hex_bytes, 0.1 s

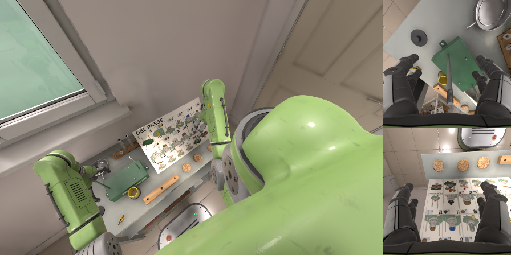R 80 587 427, 0 100 0, -79 0 -61, 126, tips 18 -74 147, 18 74 147, -18 74 147, -18 -74 147. L -432 675 163, 1 100 0, 1 0 100, 112, tips 19 64 146, 18 -64 147, -18 -63 147, -18 64 147. Base. Camera 814, 0 81 59, 100 0 0

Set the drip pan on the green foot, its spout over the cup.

8008008008008008000008008008008008008008008008008008008008E187D8158047F563B1D0800800800800800800800800800800800800800800800
